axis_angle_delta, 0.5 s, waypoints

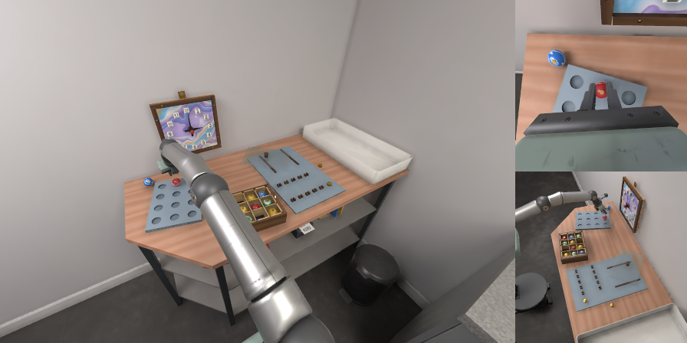R 875 110 93, 51 7 -86, 13 -99 0, 19. Camera 8 109 703, 69 -37 -62, -47 -88 0

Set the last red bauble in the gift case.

position: 0.0 0.1 -0.7; rotation: 0.32 -0.94 0.12 0.3
